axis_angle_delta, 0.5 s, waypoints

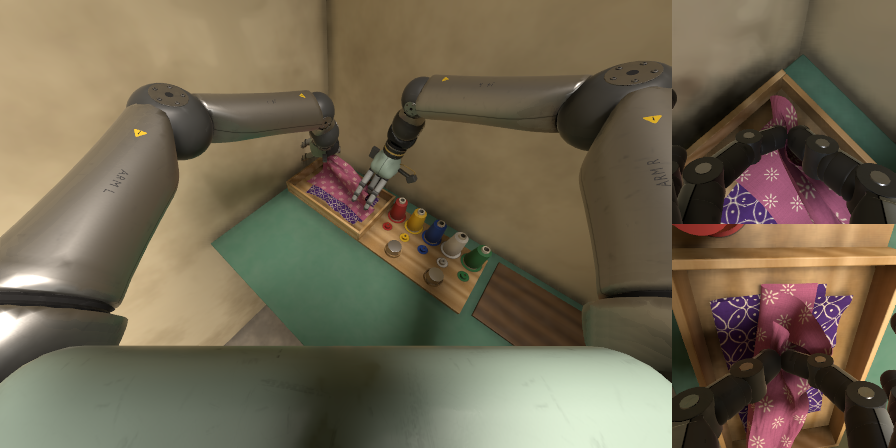R 624 -119 916, -3 24 -97, -81 57 16, 0, tips 0 -10 144, 23 77 145, 0 5 144, -23 77 145. L 788 41 935, 63 4 -77, 4 -100 -2, 0, tips 0 11 143, 23 -78 145, 0 -4 145, -23 -78 145. Base. Head 0 56. Camera 125 0 1459, 56 0 -83, 0 -100 0

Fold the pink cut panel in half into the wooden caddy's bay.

right position: 1.5 -1.5 3.9; rotation: -0.53 -0.83 -0.19 10.3; gripper: 0.0; thumb: 0.0 1.2 -0.5; index: 0.0 0.0 0.0; middle: 0.0 -1.6 -0.8; ring: 0.0 0.1 0.0
left position: 1.2 -0.8 3.4; rotation: -0.72 -0.02 0.69 19.6; thumb: 0.0 -1.1 -0.5; index: 0.0 0.0 0.0; middle: 0.0 1.7 -1.0; ring: 0.0 0.0 0.0
base: 0.0 0.0 0.0
